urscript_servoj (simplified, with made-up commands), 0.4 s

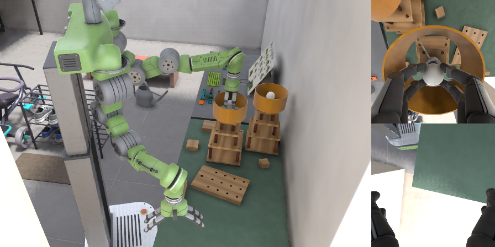R joints 61 -32 78 63 127 139 71, 252 -512 219, 0 0 -100, 100 -9 0, 126, tips 19 -101 127, 18 102 129, -18 102 129, -18 -102 129. L joints -12 35 65 1 136 126 -147, 631 74 344, 0 0 -100, -42 -91 0, 24, tips 19 20 145, 18 -20 146, -18 -18 145, -18 19 146. Torso joints 778. Base. Camera 150 -1242 1228, 15 79 -59, 98 -18 1
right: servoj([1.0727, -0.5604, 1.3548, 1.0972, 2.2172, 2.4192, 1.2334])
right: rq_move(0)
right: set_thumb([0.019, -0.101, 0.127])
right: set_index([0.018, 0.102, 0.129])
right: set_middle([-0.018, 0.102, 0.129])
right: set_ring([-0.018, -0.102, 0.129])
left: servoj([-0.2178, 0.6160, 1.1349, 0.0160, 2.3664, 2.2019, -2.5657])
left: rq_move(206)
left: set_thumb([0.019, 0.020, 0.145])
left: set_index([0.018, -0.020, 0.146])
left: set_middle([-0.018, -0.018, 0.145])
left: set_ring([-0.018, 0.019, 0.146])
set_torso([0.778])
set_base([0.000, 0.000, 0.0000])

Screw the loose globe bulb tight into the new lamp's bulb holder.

right: servoj([1.0717, -0.5593, 1.3549, 1.0961, 2.2164, 2.4198, 1.2339])
right: set_index([0.018, 0.102, 0.128])
left: servoj([-0.2185, 0.6169, 1.1260, 0.0196, 2.3687, 2.1971, -2.6192])
left: rq_move(236)
left: set_thumb([0.018, 0.002, 0.138])
left: set_index([0.020, 0.008, 0.133])
left: set_middle([-0.016, 0.007, 0.134])
left: set_ring([-0.016, -0.007, 0.135])
